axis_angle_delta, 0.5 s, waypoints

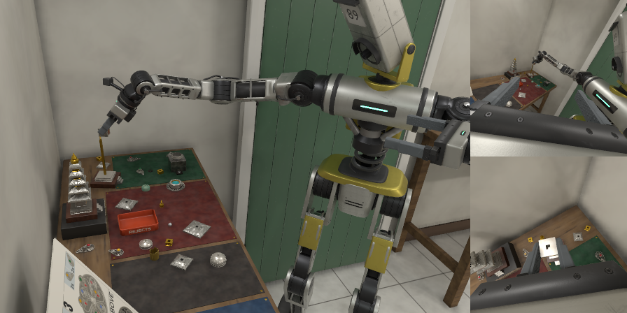R 338 -789 206, 27 -58 -77, -90 -44 1, 29. L 420 88 441, -25 -97 -7, -96 24 12, 110. Base. Camera 1244 84 750, -81 -36 -46, -43 90 6

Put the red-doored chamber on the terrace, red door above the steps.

right position: 0.5 -1.7 -1.2; rotation: -0.50 -0.74 0.45 1.8; gripper: 2.0
left position: 0.1 -0.1 0.0; rotation: 0.13 0.99 0.00 0.1
base: 0.0 0.0 0.0
